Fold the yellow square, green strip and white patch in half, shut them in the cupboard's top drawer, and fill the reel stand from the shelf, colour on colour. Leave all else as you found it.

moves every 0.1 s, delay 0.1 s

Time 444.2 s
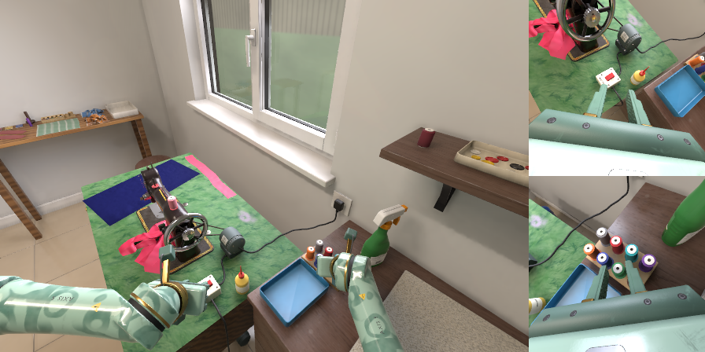C534 R549651359505574567600500492031e551609250 L459634329507574566599500489034e384576287 E518534

R499479489
R499489494
hold
hold
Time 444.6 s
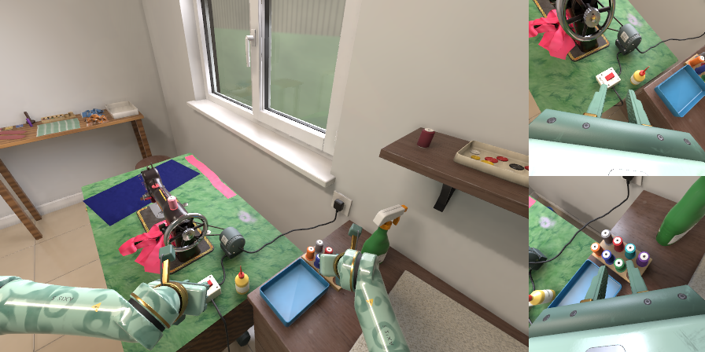C534 R549643355505574567600500493034e552611246 L459634329507574566599500489034e384577287 E518534

hold
hold
R500488493
R499476485
R499472481
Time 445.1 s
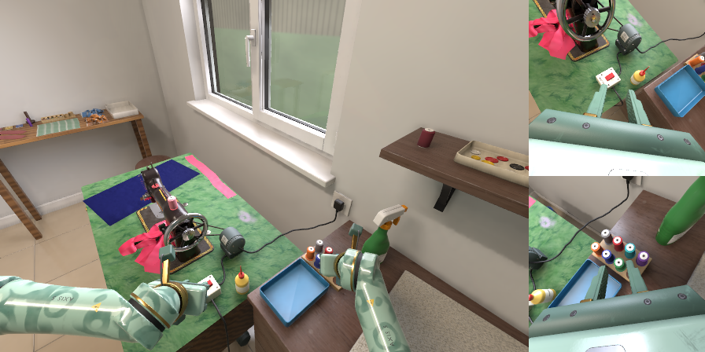C534 R549641354505574567600500493034e552612245 L459634329507574566599500489034e384576287 E518534

R499472482
R499473483
R499475484499500500500
R499484490
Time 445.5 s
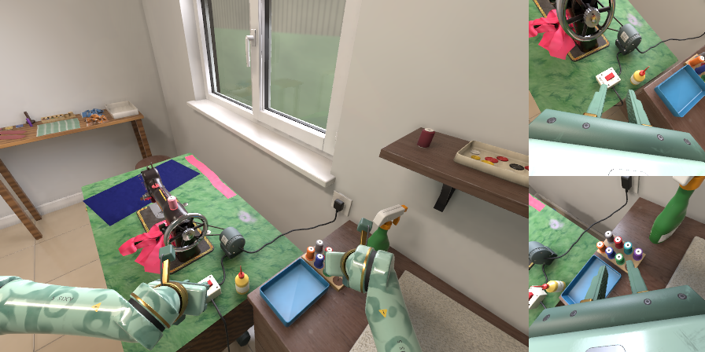C534 R548629346505574567600500493034e554614241 L459634329507574566599500489034e384576287 E518534

R500494496
hold
hold
hold
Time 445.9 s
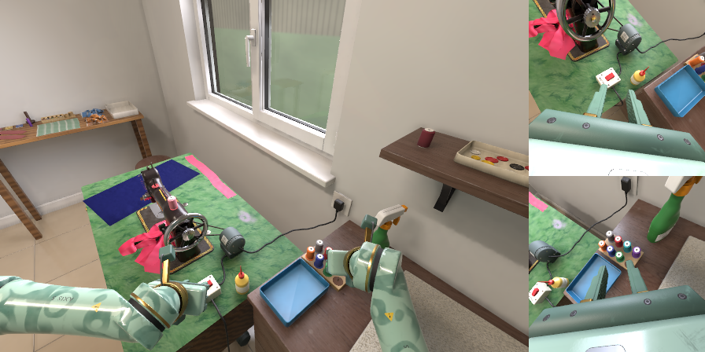C534 R548625343505575566600500493034e555614241 L459634329507574566599500489034e384576287 E518534

B498495491
B494485476
B489476460
B485469446
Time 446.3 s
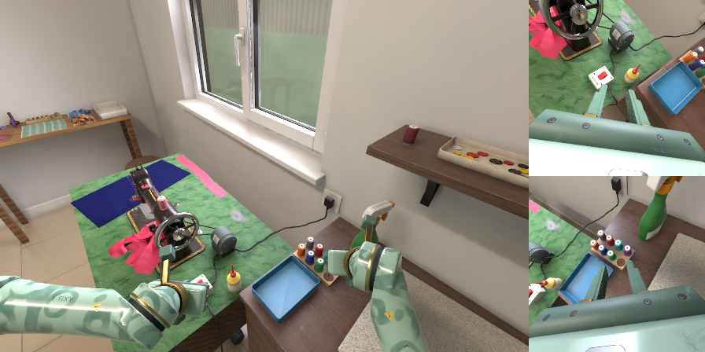C534 R548625343505575566600500492034e555614242 L459634329508575566599500488034e383576286 E518534

B483464437
B482463435
B482463436
B484467443
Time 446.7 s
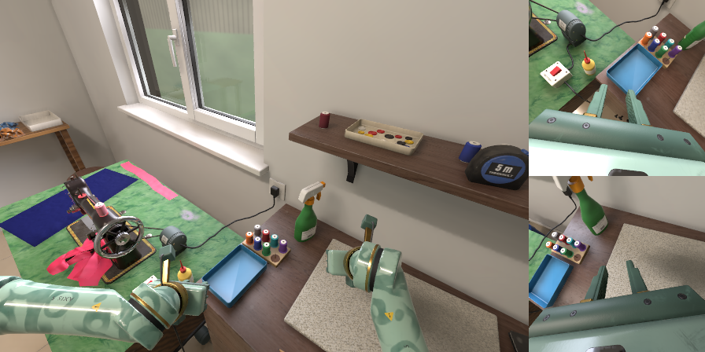C534 R548625343505575566600500493034e553614244 L459634329507575566599500489034e381576286 E518534

B488474455
B492482470
B497491486
hold
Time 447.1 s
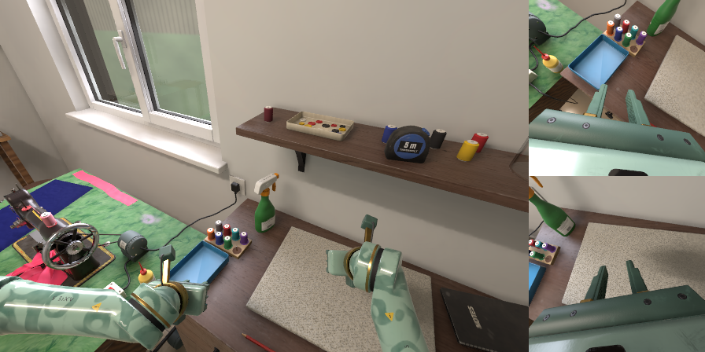C534 R548625343504575566600500493034e554614242 L459634329507574566599501489034e383577287 E518534

hold
hold
hold
hold
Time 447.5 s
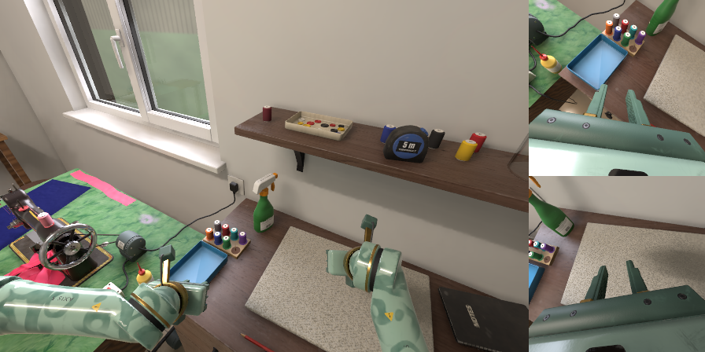C534 R548625343505575566600500493034e555614241 L459634329507574566599500489034e384577287 E518534

hold
R501496499
R504492497500501500500
R507485495500502500500
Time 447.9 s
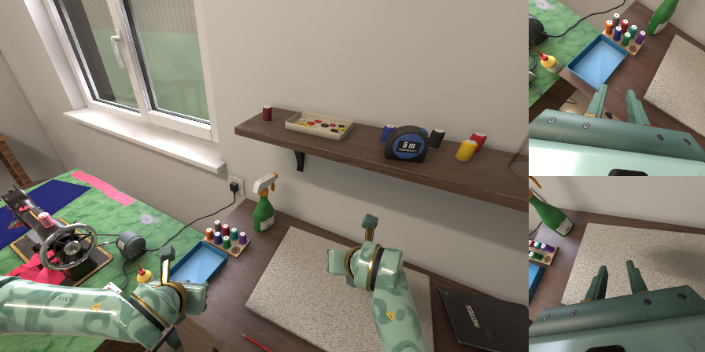C534 R548624343505575566600500492034e555614241 L459634329507574566599500489034e384577287 E518534

R510478494500503500500
R513472493500504500500
R514469492500504500500
R515468492500504499500
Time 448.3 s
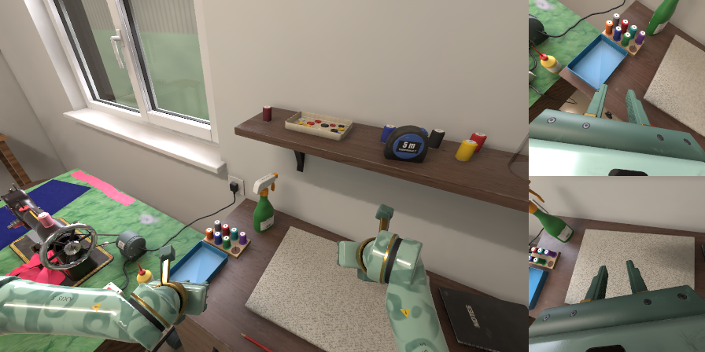C534 R553614340508574566599500487034e559613243 L459634329507574566599500489034e384576287 E518534

R515468492500504499500
R515468491500504500500
R515468491499504500500
R516468491499504500500
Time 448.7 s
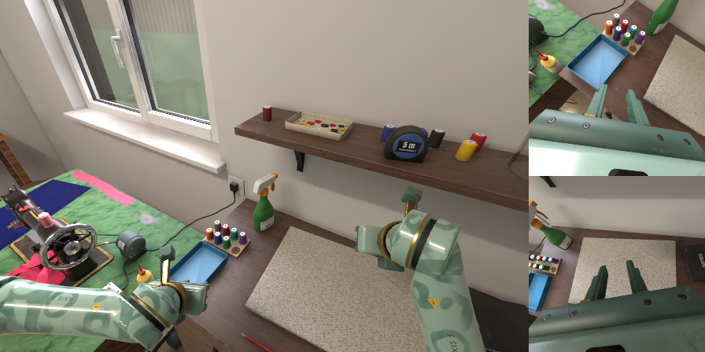C534 R559600336512574566598500482034e565610248 L459634329507574566599500489034e384576287 E518534

R517467491500504500500e530482516
R517468491500504500500
R518470490499504500500
R519469490499504500500
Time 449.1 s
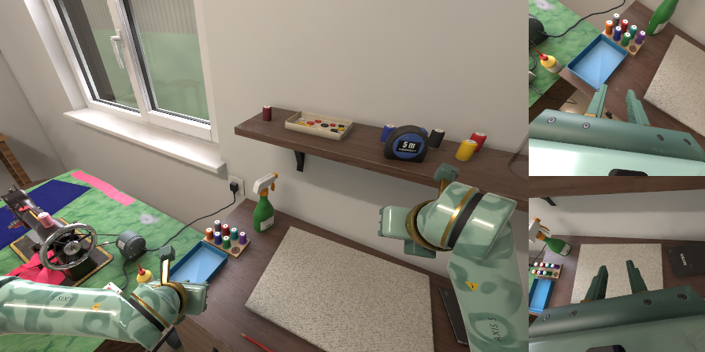C534 R566587332516574565597500476034e577603254 L459634329507574566599500489034e384576287 E518534

R520470490500503500500
R520471489500503500500
R520470489499503500500
R520470489499503500500
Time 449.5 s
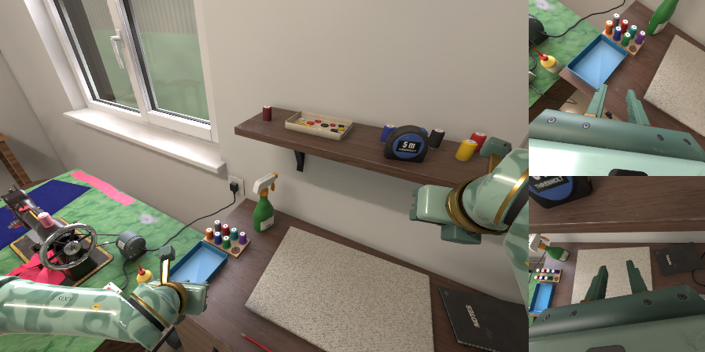C534 R574574327519574564596500471034e592592258 L459634329507574566599500489034e384576287 E518534

R520471489500503500500
R520471489500503500500
R520470489500503500500
R520471489499503500500
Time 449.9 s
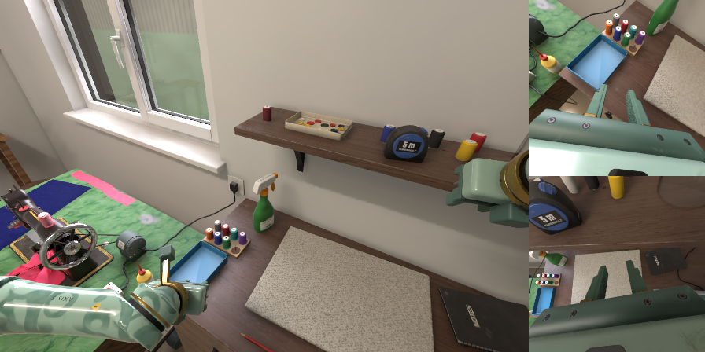C534 R583561323522574563594500467034e607576258 L459634329507574566599500489034e384576287 E518534

R520472489499503500500
R522475489
R525480489500501501500
R528485488500500501500
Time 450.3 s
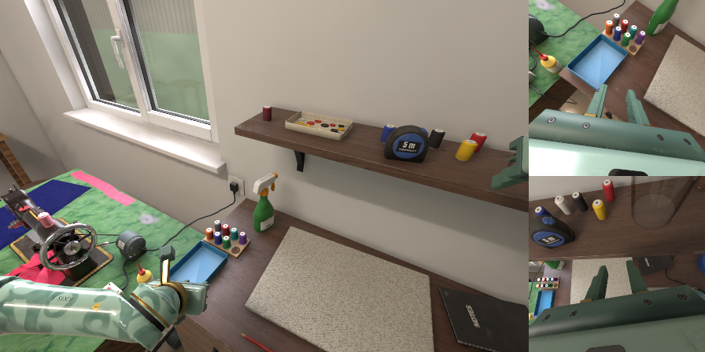C534 R592550318524574562593500464034e617563254 L459634329507574566599500489034e384576287 E518534

R531488487500499500500
R532490487
R532491487500499500500
R532491487500498500500
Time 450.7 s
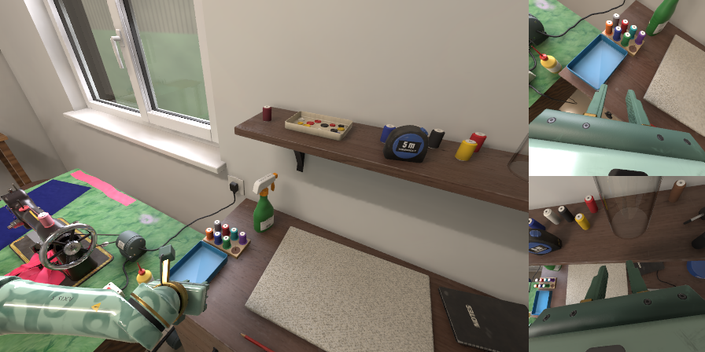C534 R606545312523575562594500465034e622561247 L459634329508574566599500489034e384576287 E518534

R532491487
R532491487500499500500
R532491487
R532491487500499499500
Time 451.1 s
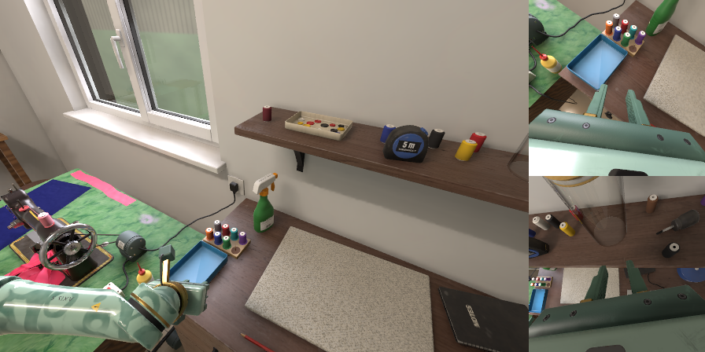C534 R620541307521575563595500467034e625562240 L459634329508574566599500489034e384576287 E518534

R532491488501499499500
R532491489501498500500
R532492492500497500500
R532493497500496500500
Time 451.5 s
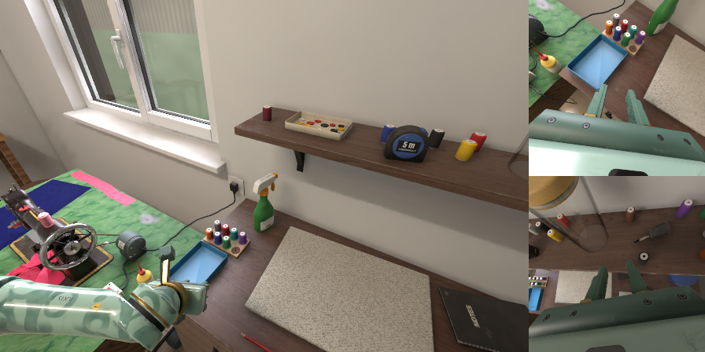C534 R634537302520574564595501470034e627562236 L459634329507574566599500489034e384576287 E518534

R531495503500495500500
R531497508500493499500
R530497513500492499500
R526499518500493500500e491492522
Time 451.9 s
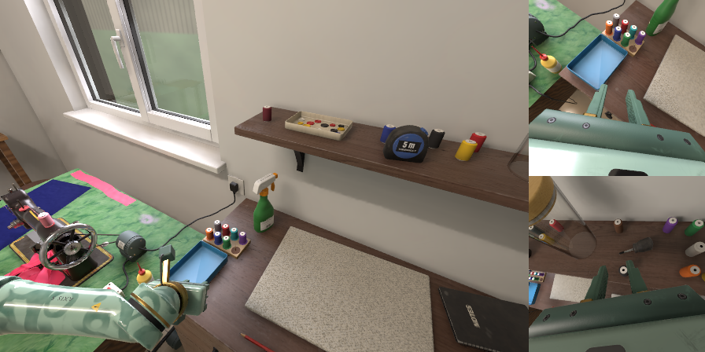C534 R648536303513575565598500480034e627560238 L459634329507574566599500489034e384576287 E518534

R519502522501494499500e487493528
R512505528501496499500e482496532
R507507532500499499503e479495534
R504509534500500499500e477495533
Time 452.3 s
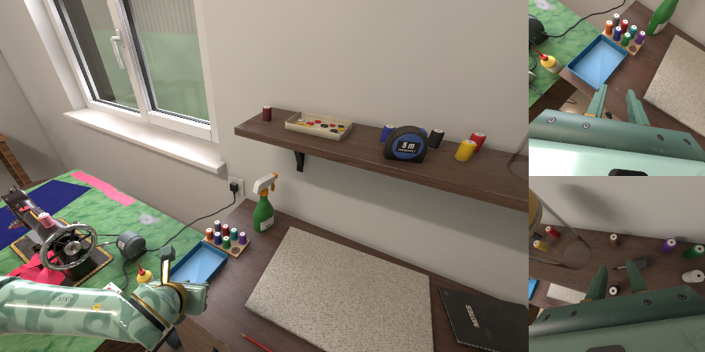C534 R656537314507574566599501488034e622556249 L459634329507574566599500489034e384577287 E518534

R503510532e476495531
R501512528500500499500e478497525
R500513522e482499519
R501510514e487501512
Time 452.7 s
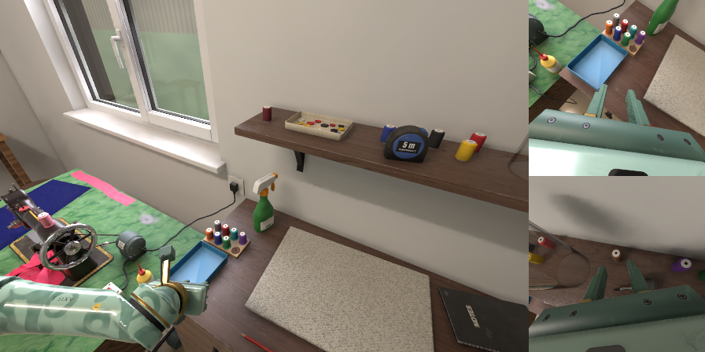C534 R657543327507575566599501489037e613554261 L459634329507574566599500489034e384577287 E518534

R500508508e491503508
R500504503
hold
hold
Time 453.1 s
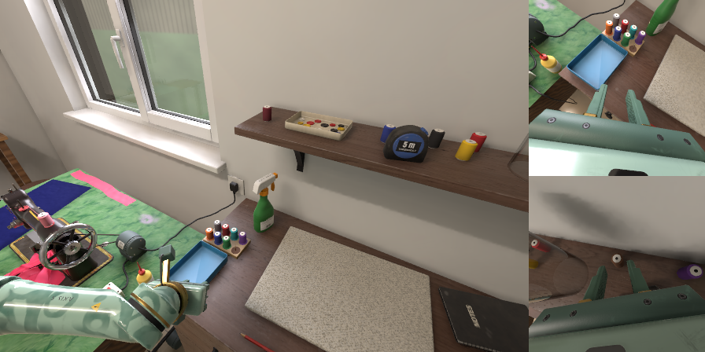C534 R657545330508575566599500488037e609554265 L459634329507574566599500489034e384576287 E518534

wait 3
R501499498
hold
R500500499
hold
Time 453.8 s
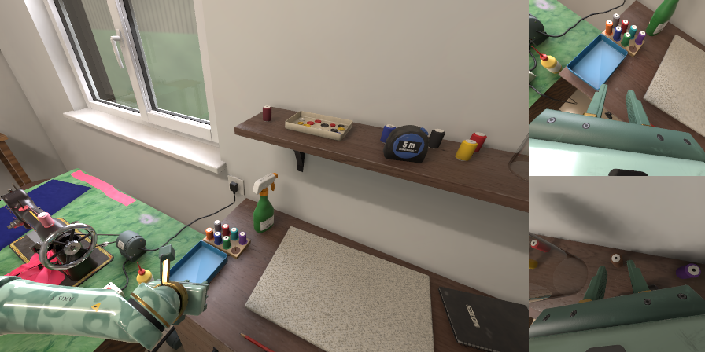C534 R658545329508575566599500488037e609554265 L459634329507574566599500489034e384576287 E518534

hold
R500502502
R500504504
R500506506501500500500
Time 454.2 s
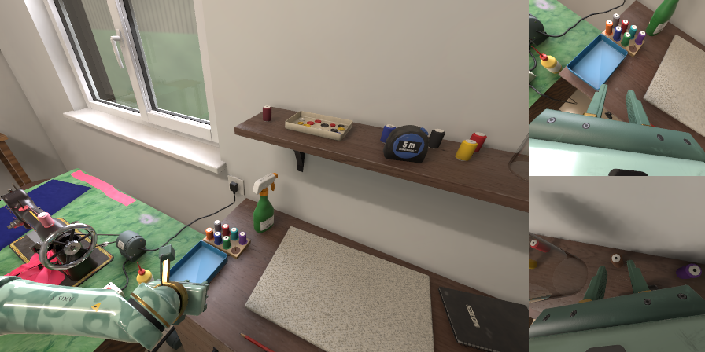C534 R658546330508575566599500488037e609554265 L459634329507574566599500489034e384576287 E518534

R500508508
R500509509
R501509508
R501509508
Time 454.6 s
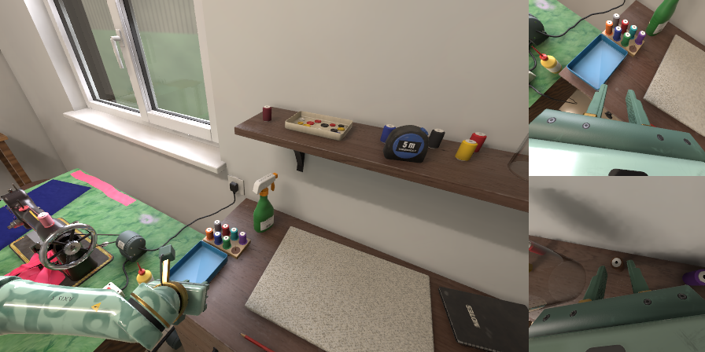C534 R658549333508574567599500488037e607555267 L459634329507574566599500489034e384576287 E518534

R500509508
R500507506
R500505504
R500503502
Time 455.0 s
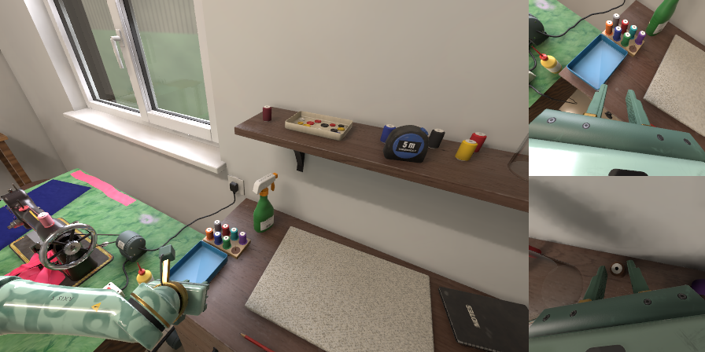C534 R658553337508574567599500488037e605555268 L459634329507574566599500489034e384576287 E518534

hold
R500499500
hold
R500499500500499500493
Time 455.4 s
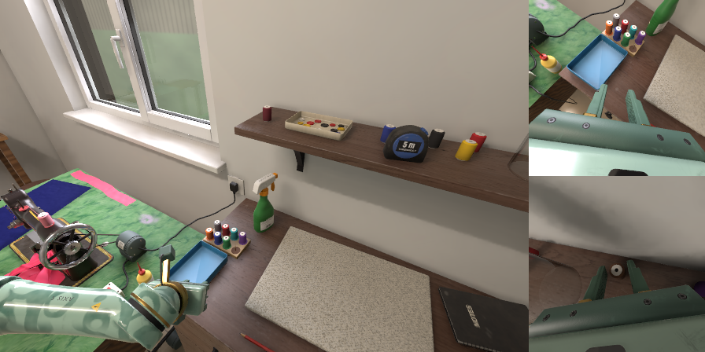C534 R658554337508574567599500488037e604555268 L459634329507574566599500489034e384576287 E518534

hold
R500500499500500500493
R500500499
R500500499500500500493
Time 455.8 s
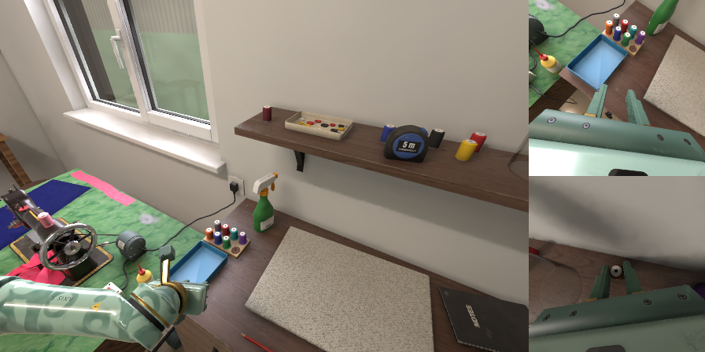C534 R658554337507574567599500489024e605555268 L459634329507574566599500489034e384576287 E518534

hold
R500499500500500500493
R500499500500500500504
hold
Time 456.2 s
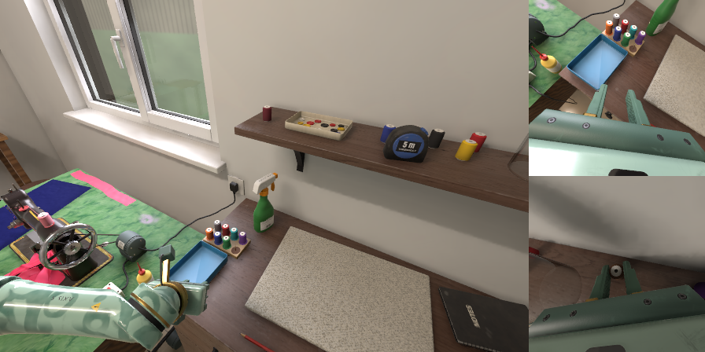C534 R658554337507574567599500489023e605555268 L459634329507574566599500489034e384576287 E518534

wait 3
R500497498
R500493497
R500485496
R499479494500501500500
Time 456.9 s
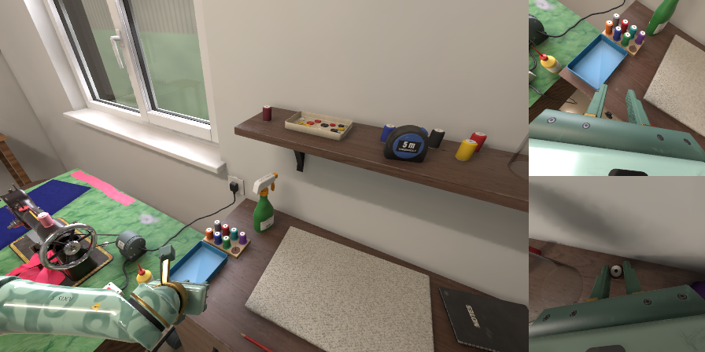C534 R658552337507574567599500489023e605554268 L459634329507574566599500489034e384576287 E518534

R499475492
R498475489
R498479484
R498485479
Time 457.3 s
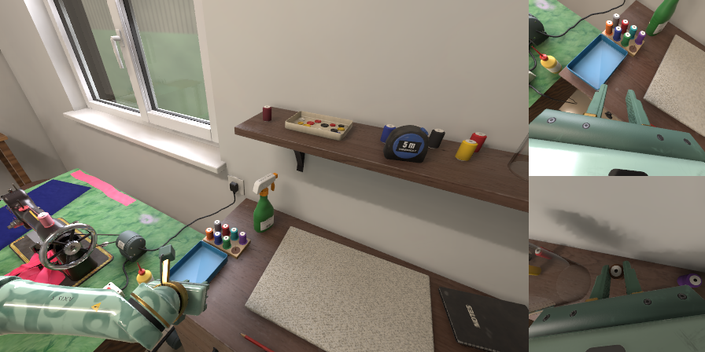C534 R658542333508574567599500488023e607549267 L459634329507574566599500489034e384576287 E518534

R497491474500500500500
R496496471
R495497469
R495498469500500501500
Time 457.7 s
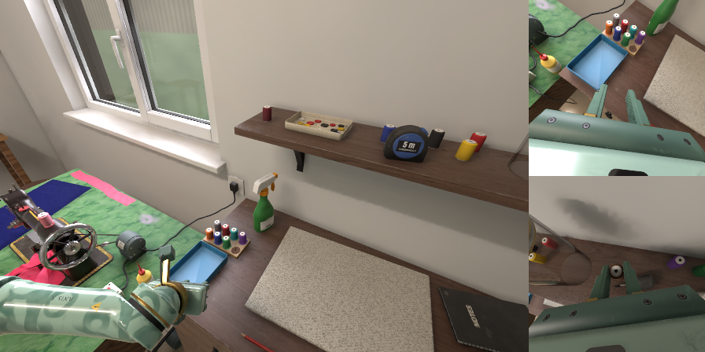C534 R656538321509574567599499487023e612554262 L459634329507574566599500489034e384576287 E518534

R494498470
R493497472499501501500
R490498475499502501500
R484499479500504501500
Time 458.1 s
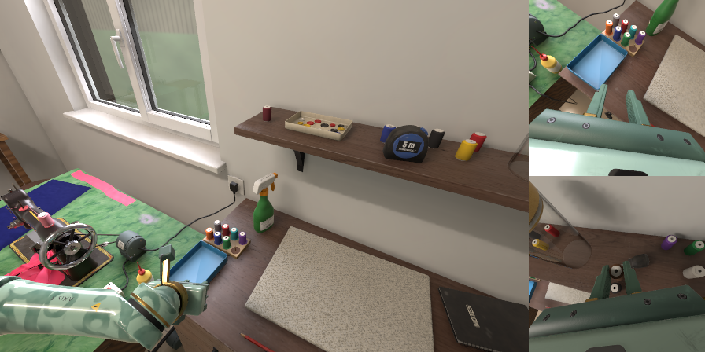C534 R653537309511574567599499485023e619559251 L459634329507574566599500489034e384576287 E518534

R478500483500505500500
R474500488499506500500
R472501490499507501500
R471501492500507501500
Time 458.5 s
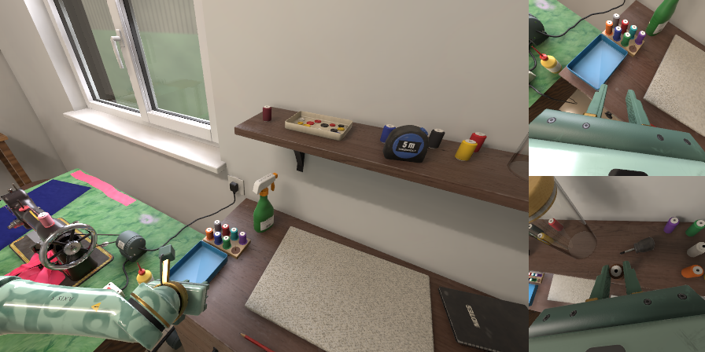C534 R644537303517574565597499476023e625563241 L459634329507574566599500489034e384576287 E518534

R472502496500505501500
R472504500499504501500
R472506505499503501500
R472507509
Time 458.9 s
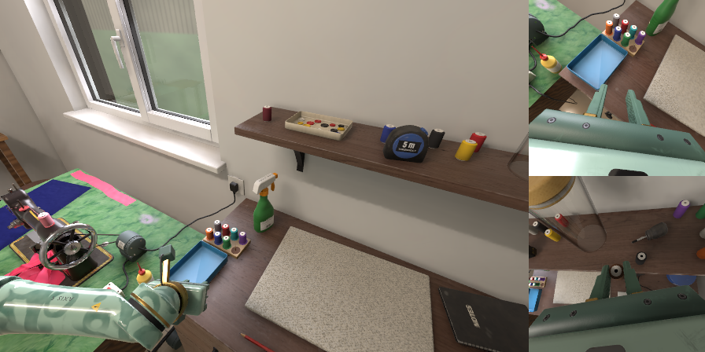C534 R632538302522574563595499468023e627563236 L459634329507574566599500489034e384576287 E518534

R472507511500501500500
R473507511
R473508511500501500500
R473508511
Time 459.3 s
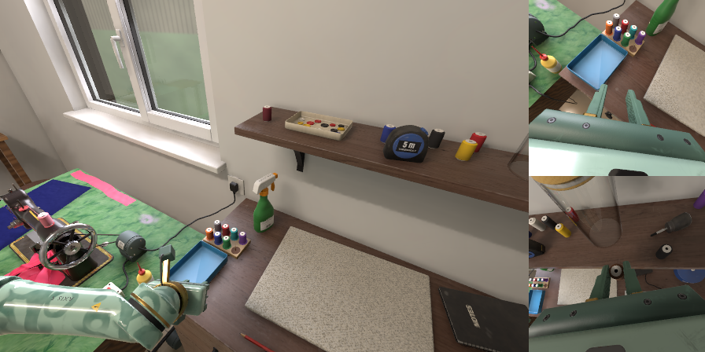C534 R620541307523574563594499467023e625563239 L459634329507574566599500489034e384576287 E518534

R473507511500501500500
R472507510
R473507510501501500500
R473507511
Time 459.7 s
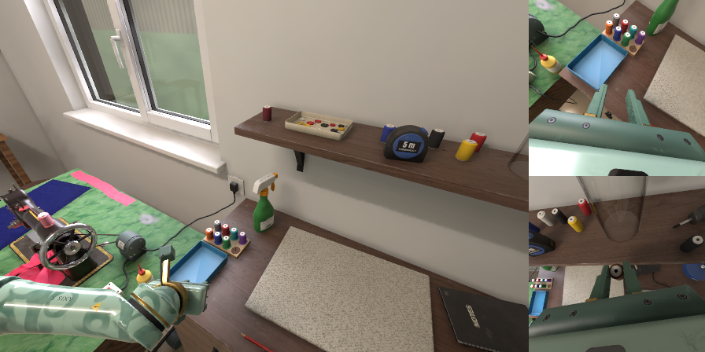C534 R608545311524574563594499465023e623563244 L459634329507574566599500489034e384576287 E518534

R473507511500501501500
R473508511
R474509510500501500500
R475512510
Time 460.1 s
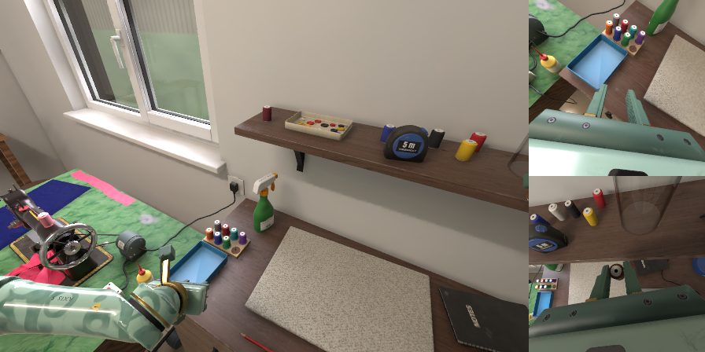C534 R596548317524574562593500464023e619563250 L459634329507574566599500489034e384576287 E518534

R478516509500499500500
R481520509500498500500
R482523509500497500500
R482524509500497500500
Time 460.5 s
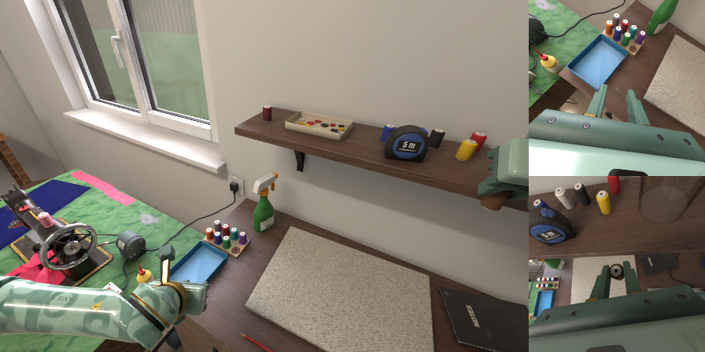C534 R587556321524574563594500465023e614567255 L459634329507574566599500489034e384576287 E518534

R483523509501498500500
R483523509501498500500
R483524508500497500500
R483524508500497500500e483521500
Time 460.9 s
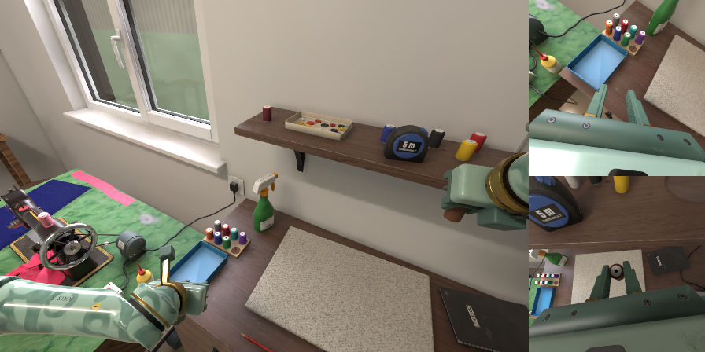C534 R579567325521574564595500468023e607577257 L459634329507574566599500489034e384576287 E518534

R483523509500497500500
R482523509500497500500
R482524508500497500500
R483524508501497500500
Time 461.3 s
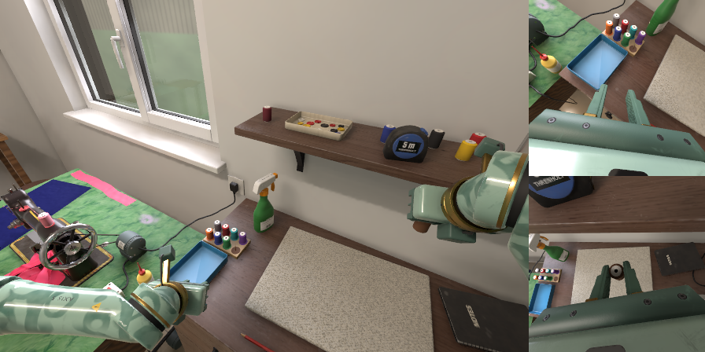C534 R572577330518574564596500473023e598587257 L459634329507574566599500489034e384577287 E518534

R484524508501497500500
R484525507500497500500
R486526506500497500500
R488527504500497500500e483519488
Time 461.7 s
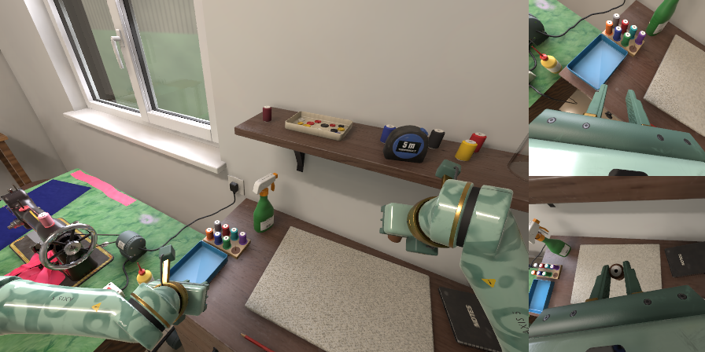C534 R565588333516574565597500477023e588597255 L459634329507574566599500489034e384577287 E518534

R489527503501496500500e485518486
R489528502501496500500
R489528502500496500500
R489528503500496500500
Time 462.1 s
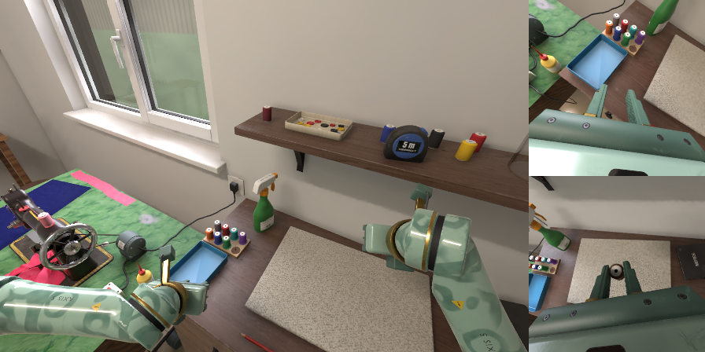C534 R560601335512574566598500482023e581605249 L459634329507574566599500489034e384577287 E518534

R490529503500496500500
R490529502501496500500
R490528502501496500500
R489527502500496501500e490508487
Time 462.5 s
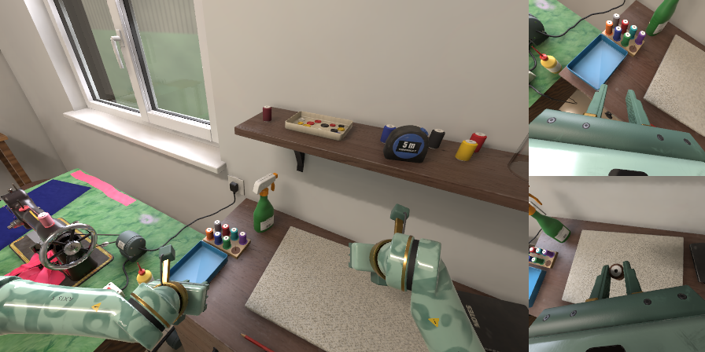C534 R556614336508574567599499488023e574611243 L459634329507574566599500489034e384576287 E518534

R491524502500497501500e493506490
R492522501501497500500
R494515501
R496509501500499500500
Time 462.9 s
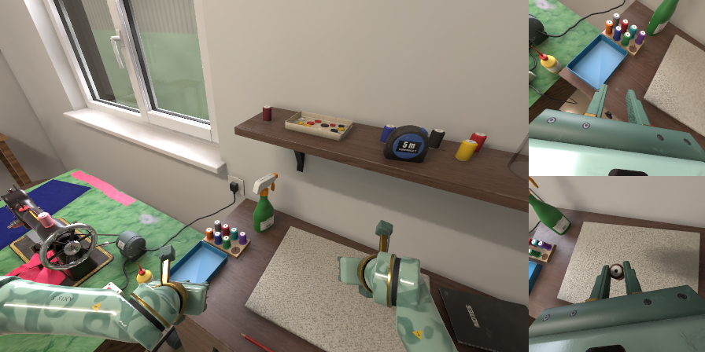C534 R552624337505574567600500493023e570614238 L459634329507574566599500489034e384577287 E518534

hold
R500501499
hold
hold
B500500501
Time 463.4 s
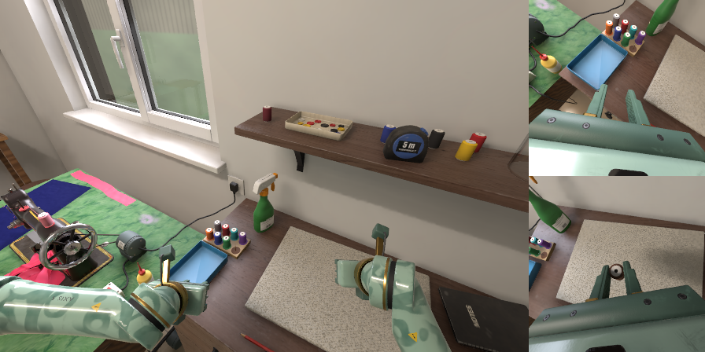C534 R551626338505574567600500493023e568615237 L459634329507574566599500489034e384577287 E518534

B502505509
B506515524
B510525541
B513532554
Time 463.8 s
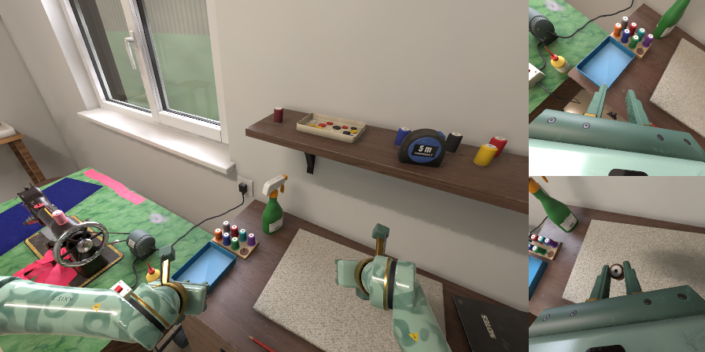C534 R551626338504574567600500494023e569615236 L458634329507574567599501489034e385577289 E518534

B514537562
B514539565
B514537562
B513532555
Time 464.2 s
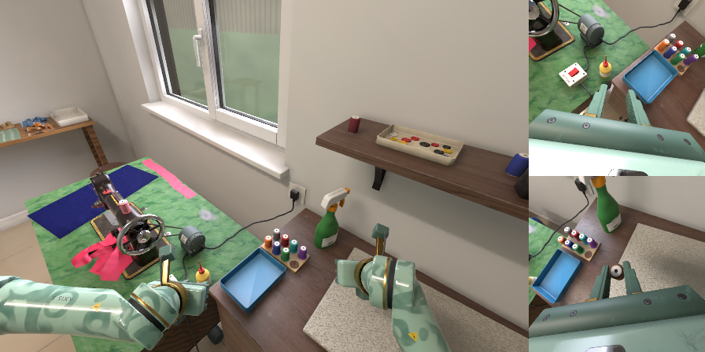C534 R551626338505574567600500493023e571615234 L459634329507574566599500489034e387576288 E518534

B510525542
B506515526
hold
hold
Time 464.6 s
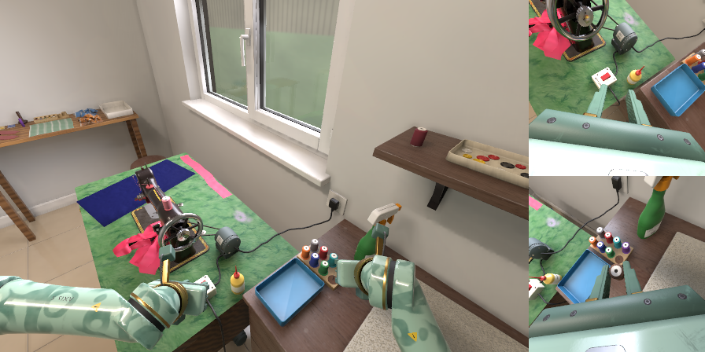C534 R552626337505574567600499493023e570615237 L459634329508575566599500488034e385576287 E518534

hold
hold
hold
hold
